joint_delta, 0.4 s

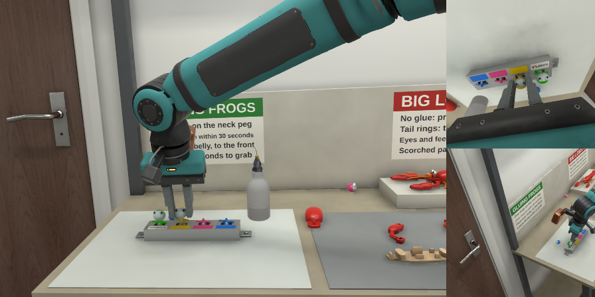R joints -43 -1 113 -16 61 69, 528 359 856, 26 -10 -96, 32 95 -1, 23. Camera -199 451 1122, 95 -24 -20, -25 -97 -5

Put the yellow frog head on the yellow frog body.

R500501502500497501494
